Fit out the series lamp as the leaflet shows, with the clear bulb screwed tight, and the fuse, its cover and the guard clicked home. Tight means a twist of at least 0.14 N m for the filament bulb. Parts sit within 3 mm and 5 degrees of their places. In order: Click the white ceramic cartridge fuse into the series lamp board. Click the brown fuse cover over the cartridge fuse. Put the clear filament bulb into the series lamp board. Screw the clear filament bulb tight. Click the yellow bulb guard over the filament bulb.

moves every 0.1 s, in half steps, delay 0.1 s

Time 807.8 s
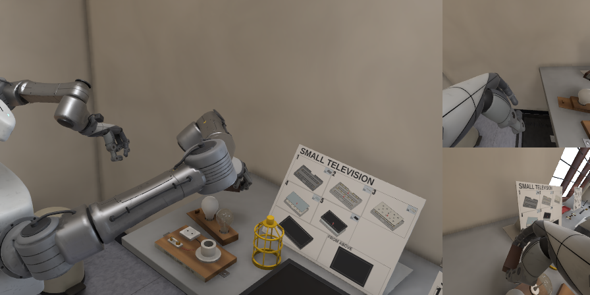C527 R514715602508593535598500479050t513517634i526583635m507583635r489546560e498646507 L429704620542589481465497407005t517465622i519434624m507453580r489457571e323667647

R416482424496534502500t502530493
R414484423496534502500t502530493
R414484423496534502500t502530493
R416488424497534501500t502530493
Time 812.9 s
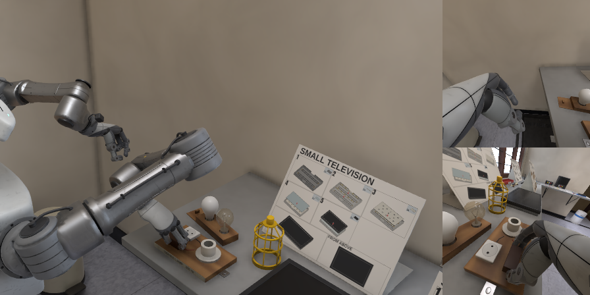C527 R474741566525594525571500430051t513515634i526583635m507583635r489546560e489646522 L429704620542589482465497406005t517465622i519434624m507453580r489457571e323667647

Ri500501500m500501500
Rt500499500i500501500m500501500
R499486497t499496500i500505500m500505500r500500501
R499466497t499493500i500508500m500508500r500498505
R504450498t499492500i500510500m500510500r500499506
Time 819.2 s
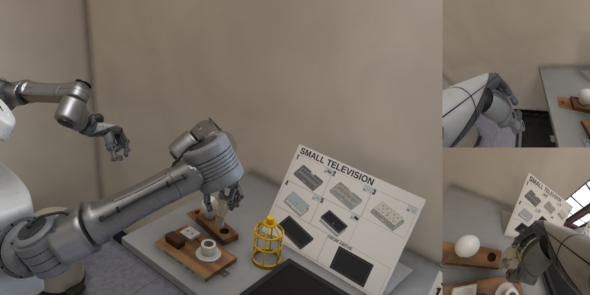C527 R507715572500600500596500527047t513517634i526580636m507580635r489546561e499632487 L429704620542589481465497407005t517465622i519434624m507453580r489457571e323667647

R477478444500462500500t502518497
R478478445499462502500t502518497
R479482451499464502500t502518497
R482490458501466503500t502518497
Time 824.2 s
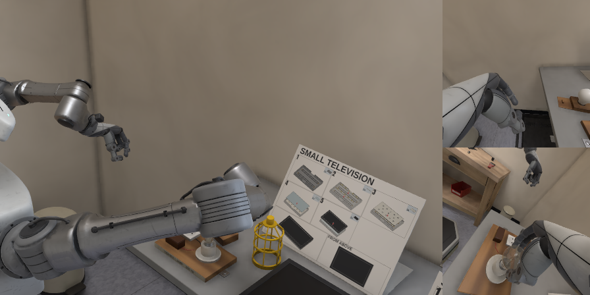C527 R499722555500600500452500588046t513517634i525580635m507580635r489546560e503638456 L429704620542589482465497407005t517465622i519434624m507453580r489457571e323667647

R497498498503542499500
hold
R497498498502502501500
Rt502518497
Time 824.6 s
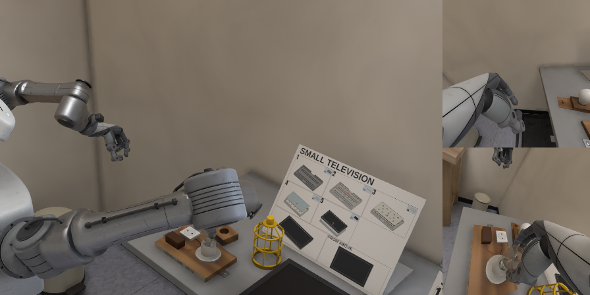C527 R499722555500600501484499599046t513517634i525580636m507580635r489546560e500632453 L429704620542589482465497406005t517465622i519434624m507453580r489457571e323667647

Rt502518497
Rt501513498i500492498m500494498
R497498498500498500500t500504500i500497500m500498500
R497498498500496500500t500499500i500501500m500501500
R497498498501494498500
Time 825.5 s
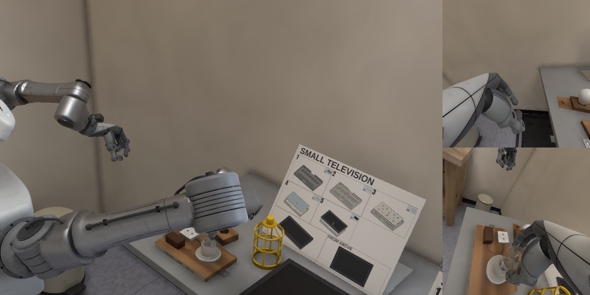C527 R499722555500600501480499598051t513515634i525582636m507582636r489546560e501634453 L429704620542589482465498406005t517465622i519434624m507453580r489457571e323667647

R498498499500438500500t499496500r500498506
R499500497500412500500t500499500r500497507
R498500499500398500500t500502500r500499506
R497500501499392502500r500500505
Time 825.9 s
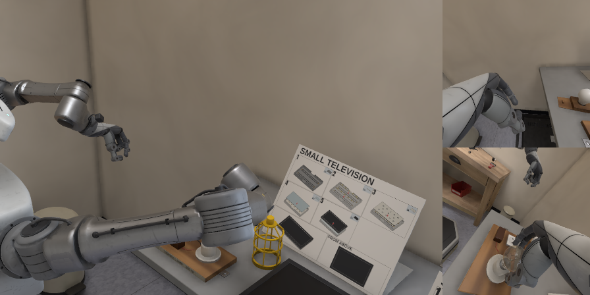C527 R499722554500600501436499577062t512511634i525589636m507589636r489543567e505643455 L429704620542589482465498406005t517465622i519434624m507453580r489457571e323667647

R497498501499390502500r500500503e510530602
R498498499499390502500
R497498498498390499500r500500501
R497500498497390498500
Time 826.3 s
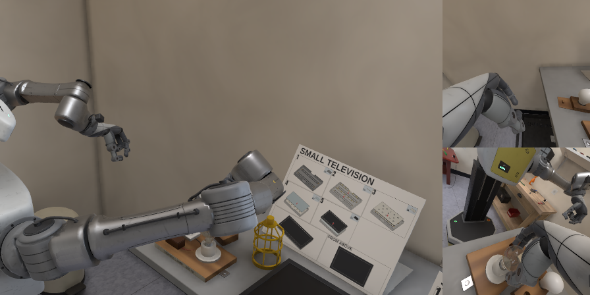C527 R499722554498600501400498509060t512513634i525589636m507589636r489543571e508650473 L429704620542589482465498406005t517465622i519434624m507453580r489457571e323667647

R498498499497390498500e480502608
R498498499497390498500
R498498499498390496500
R498498499498390496500
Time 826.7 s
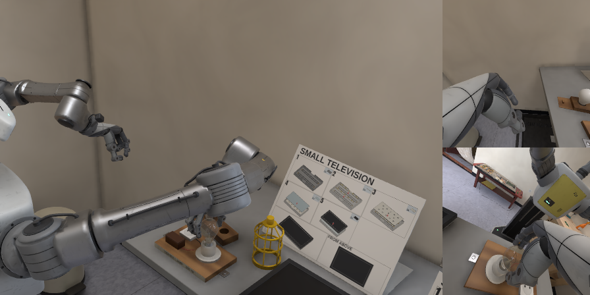C527 R499722554498600500424499436060t512513634i525589636m507589636r489544571e505651491 L429704620542589482465497406005t517465622i519434624m507453580r489457571e323667647

R500498500498390496500e465462561
R501496498499390497500e462446547
R499496497499388497500
R499496497499388497500
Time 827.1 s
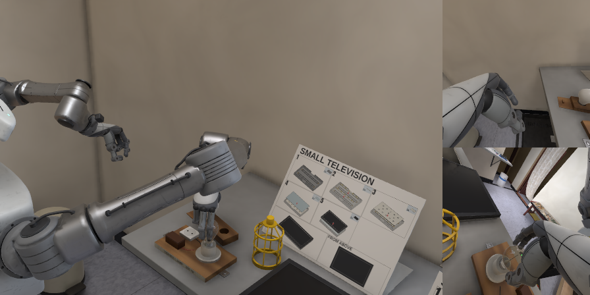C527 R499722554499600500492500400060t512513634i525589636m507589636r489544571e499644502 L429705620542589482465497406005t517465622i519434624m507453580r489457571e323667647

R501496498499390497500e484458499
R503496499499390497500
R501496498499390497500
R501498498501390498500
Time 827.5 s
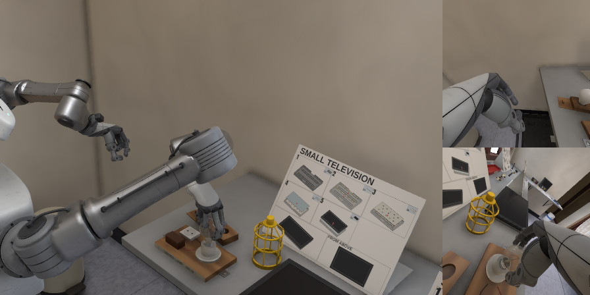C527 R499722554500600499565499424060t512513634i525589636m507589636r489544571e496635500 L429704620542589481465497407005t517465622i519434624m507453580r489457571e323667647

R500496500501388498500
R500496500501390498500
R498496499503390499500
R498498499503390499500
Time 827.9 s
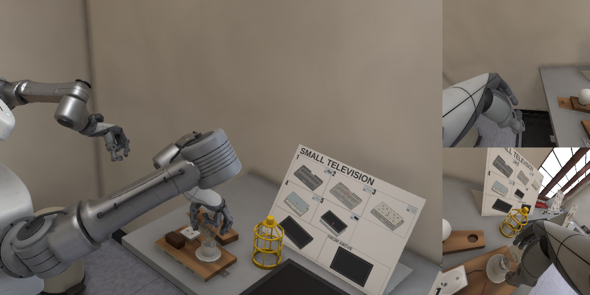C527 R499722555501600499600499493060t512513634i525589636m507589636r489544571e498630487 L429704620542589481465497407005t517465622i519434624m507453580r489457571e323667647

R499498497503390499500
R498498496503390499500
R498496496503392502500e507524393
R497496498503406502500
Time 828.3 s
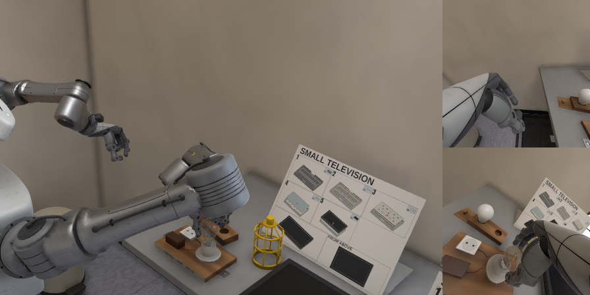C527 R499722555501600499575500566060t512513634i525589636m507589636r489544571e501632465 L429704620542589481465497407005t517465622i519434624m507453580r489457571e323667647

R498496499504426500500
R500496500504456500500
hold
hold
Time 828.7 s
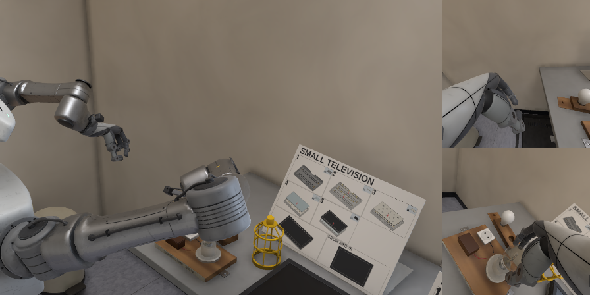C527 R499722555501600500540500592060t512513634i525589636m507589636r489544571e502636453 L429704620542589482465497406005t517465622i519434624m507453580r489457571e323667647

hold
hold
hold
R498500499502502501500t501504500i500497500m500496500
R498500499500504500500t501505500i500495500m500495500
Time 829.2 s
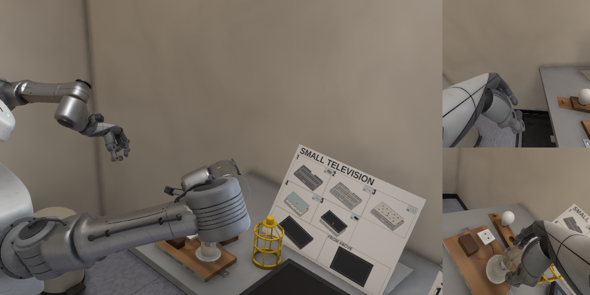C527 R499722555501600501539499592060t512513634i525589636m507589636r489544571e502637452 L429704620542589482465497406005t517465622i519434624m507453580r489457571e323667647

R498498499500506500500t501505500m500495500
R498498499500506500500t501504500i500495500m500495500
R498498499500504500500t500499500i500494500m500494500
R498498499500504500500i500494500m500494500
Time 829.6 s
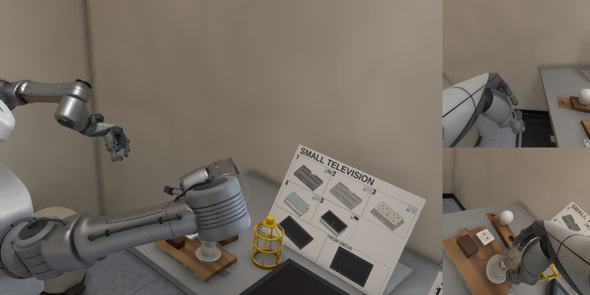C527 R499722555500600501543499590050t513517634i525583636m507583636r489544571e502637452 L429704620542589482465497406005t517465622i519434624m507453580r489457571e323667647

R498498499500506500500t500503500i500498499m500498499
R497498498500510500500t501512499i500497499m500497498r500500498
R498498496500534500500t502519498i499494499m500494498r500500497
R498498496500562500500t501518497i499492499m500492498r500500497e495478556
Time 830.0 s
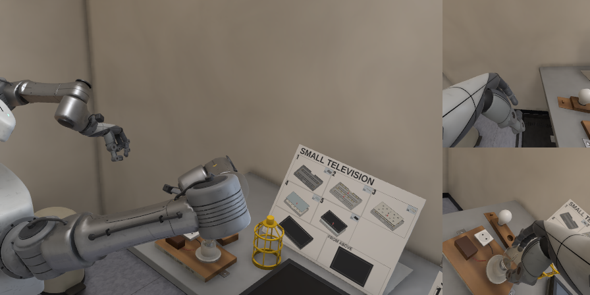C527 R499722555500600501549499587047t513518634i526581635m507582635r489544570e502636453 L429704620542589482465497406005t517465622i519434624m507453580r489457571e323667647

R498498499498588499500t501518497i499490499m500490498r500500497
R500498500498604499500t501517497i499489498m500489497r500500497
R500498500499610497500t501517497r500500497e487482620
R498498499499612497500t501517497r500500497
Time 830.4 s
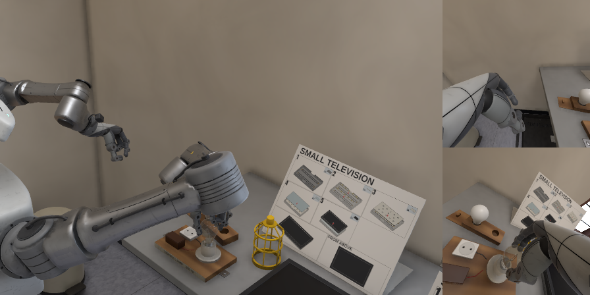C527 R499722555500600501587500549046t513519634i526581636m507581635r489544567e501632467 L429704620542589482465497406005t517465622i519434624m507453580r489457571e323667647

R498498499497614498500t501518497i499491499m499491498r500501497
R499498497497612501500t501518497r500501497e482510605
R498498496498612499500t501518497r500501497
R498498496498612499500t501518497r500501498
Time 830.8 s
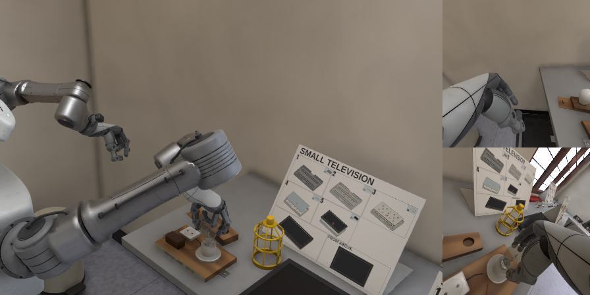C527 R499722554500600501596500471046t513518634i526580636m507581635r489545563e498631489 L429704620542589482465498406005t517465622i519434624m507453580r489457571e323667647

R498498496497612501500t502518497i498491498
R498498496499610502500t502518497r500502499e497536548
R498498496499610502500t502518497e494524539
R498498496500610500500t502518497
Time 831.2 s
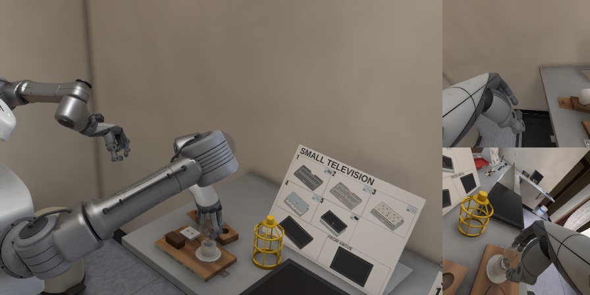C527 R499722554501600499537499407046t513518634i526580636m507581635r489547560e497637501 L429705620542589482465497406005t517465622i519434624m507453580r489457571e323667647

R497498498500610500500t502518497
R498498496500610500500t501518497e520538491
R498498496502610501500t501518497
R497498498502610501500t501518497
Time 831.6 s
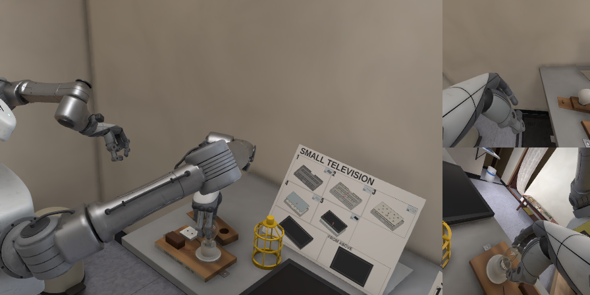C527 R499722554500600499468499405046t513518634i526581635m507581636r489547560e499643502 L429704620542589482465497406005t517465622i519434624m507453580r489457571e323667647

R497498498502610501500t501518497
R497498498502610501500t501518497
R497498498502610501500t501518497
R497498498502610501500t501518497
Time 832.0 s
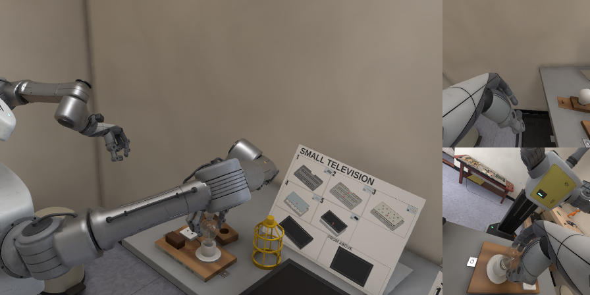C527 R499722554500600499410499457046t513518634i526580635m507581635r489547560e504648490 L429704620542589482465497407005t517465622i519434624m507453580r489457571e323667647

R497498498502610501500t501518497
R498498499503610499500t501518497e505486401
R498498499503610499500t501518497
R498498499503610499500t501519497
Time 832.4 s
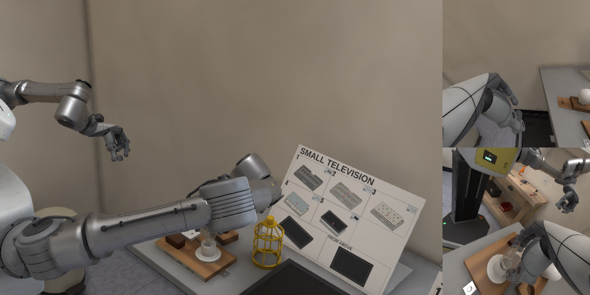C527 R499723555499600499410500544046t513518634i526580635m506581635r489547560e507646471 L429704620542589482465497407005t517465622i519434624m507453580r489457571e323667647

R498498499503610499500t501519497
R498498499504608498500t501519497
R497496498504592498500t501519497
R497496498504572498500t501518497e473444497
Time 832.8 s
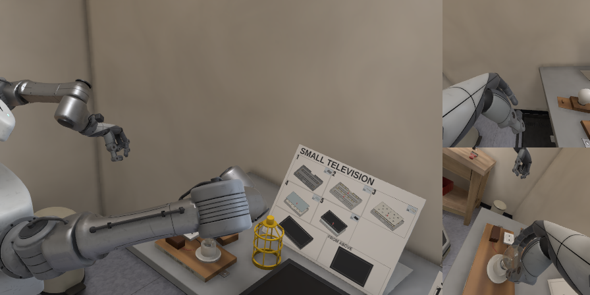C527 R499723555499600500467500595046t513518634i526580635m506581635r489547560e503638455 L429704620542589482465497406005t517465622i519434624m507453580r489457571e323667647

R498496499501540498500t501518497
R497496498501514498500t501518497
Rt501518497
Rt501518497
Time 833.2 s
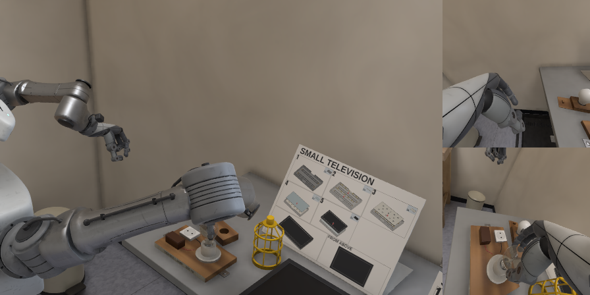C527 R499723555499600501492499600046t513518634i526580635m506581635r489547560e499630454 L429704620542589482465497406005t517465622i519434624m507453580r489457571e323667647

Rt501518497
Rt501518497
R497496498t501518497
R497494498t501518497
Rt501518497
Rt501518497
Rt501518497
Rt501518497
Rt500509499i500496500m500495499
R497494498500498500500t500501500i500499500m500499500
R497494498500494500500t500499500i500501500m500501500
R497496498500494500500
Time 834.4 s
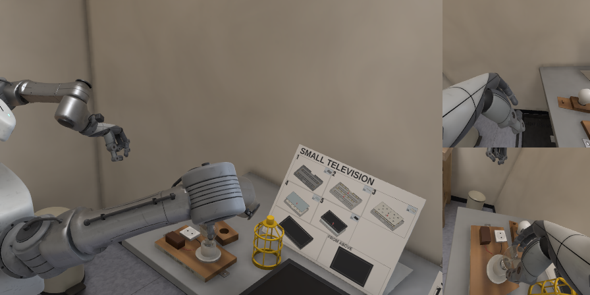C527 R499722555500600501491499600048t513517634i526581636m506582636r489547560e499630454 L429704620542589482465497406005t517465622i519434624m507453580r489457571e323667647

R497496498500496500500t500499500i500501500m500501500
R498498499500496500500i500501500
R498498499500478500500t499496500i500505500m500505500r500500501
R499500497500452500500t499495500i500507500m500507500r500498505
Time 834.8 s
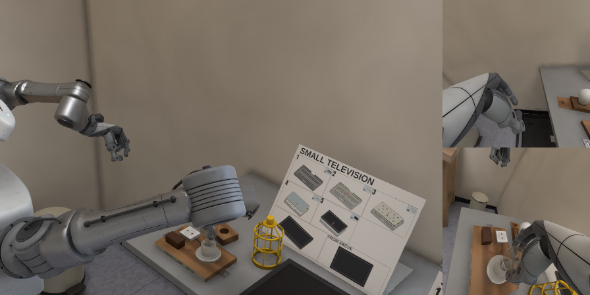C527 R498722555500600501487499599051t513516634i526582636m506583636r489547560e500631454 L429704620542589482465498406005t517465622i519434624m507453580r489457571e323667647

R500500496500424500500t500497500r500499505
R499500497500404500500r500499506
R498500499502392501500t500501500m500500499r500499505
R497500501501388503500r500498505
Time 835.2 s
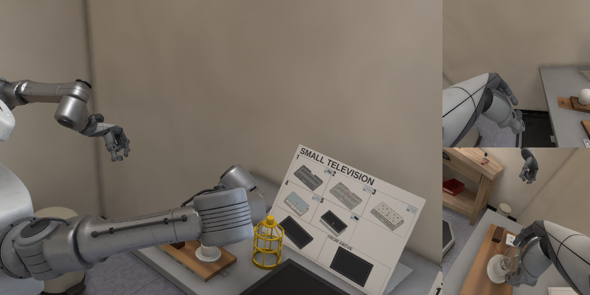C527 R499722554500600500442500581061t512512634i526589636m506590636r489546566e505644455 L429704620542589482465498406005t517465622i519434624m507453580r489457571e323667647

R498498499499388502500e510528606
R497498498498388499500r500499502
R497498498498390499500
R497500498497390498500
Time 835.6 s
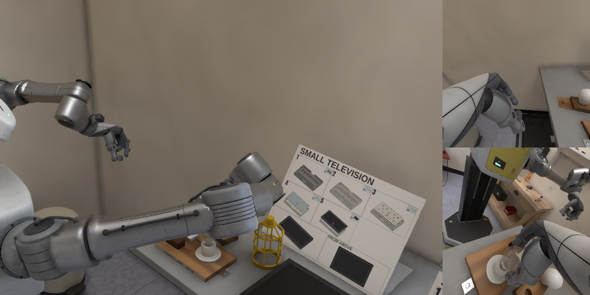C527 R499722554499600501401499514060t512513634i526589636m506589635r489544571e508650473 L429704620542589482465498406005t517465622i519434624m507453580r489457571e323667647

R498500499497388498500
R498498499497388498500e473494597
R498498499497388498500
R498496499498388496500e470476569
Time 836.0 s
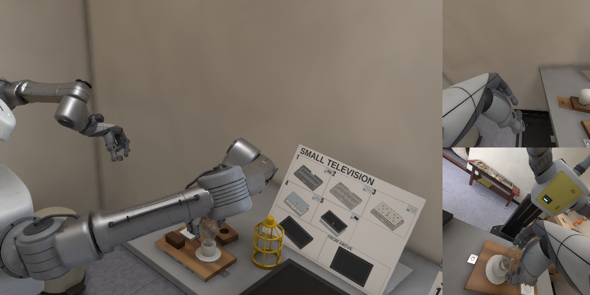C527 R499722554498600501415499448060t512513634i526589636m506589635r489543571e505651492 L429704620542589482465498406005t517465622i519434624m507453580r489457571e323667647

R500498500498388496500e464454555
R501498498498388496500
R499496497499388497500e473454523
R501498498499388497500
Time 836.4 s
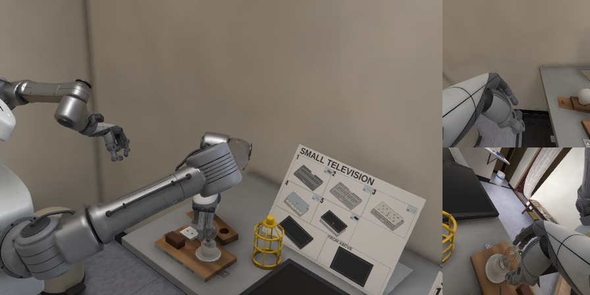C527 R499722554499600499488499401060t512513634i526589636m506589635r489543571e499643502 L429704620542589482465497406005t517465622i519434624m507453580r489457571e323667647

R501498498499388497500
R501498498499388497500e491462477
R501496498501388498500
R499496497501388498500
